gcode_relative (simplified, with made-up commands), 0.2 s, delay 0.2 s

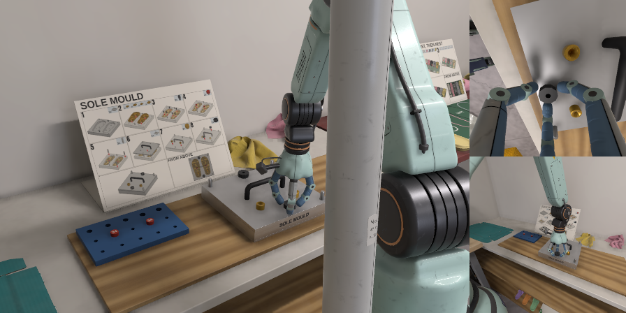R 384 -145 71, 2 0 -100, 74 -67 2, 37, tips 0 -26 146, 23 13 147, -23 13 146. Base. Camera -297 527 657, 73 -53 -44, -58 -82 3

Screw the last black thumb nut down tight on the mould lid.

G91 G1 X0.0 Y0.0 Z0.0 A-0.7 B0.4 C23.3 S36.5
